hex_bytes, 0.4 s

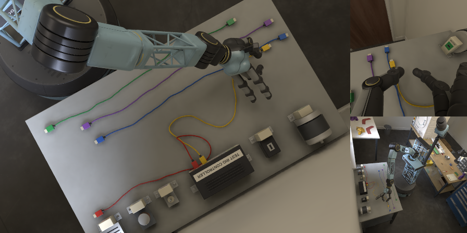R 275 1410 302, 71 70 4, 10 -5 -99, 20, tips 0 -23 176, 30 123 158, 0 20 178, -30 122 159. Base. Camera 1486, 0 100 8, 100 0 0

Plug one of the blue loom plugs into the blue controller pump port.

A18537A559F18125FEDDB800800800800800800800800800800800800800800800
